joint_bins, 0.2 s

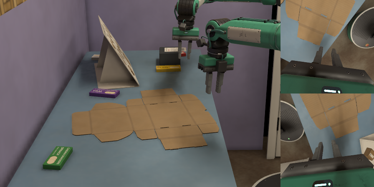R joints 86 50 -89 113 84 -86 -15, 547 -220 173, 6 2 -100, 97 -22 6, 27. L joints 91 48 -96 112 85 -83 -15, 554 212 176, 7 -2 -100, -98 -19 -7, 27. Torso joints 632. Base. Camera 1005 1595 727, -13 -92 -36, -99 16 -4

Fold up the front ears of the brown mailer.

115 124 120 120 118 138 97 47 114 124 122 121 118 138 99 47 128 128 128 128
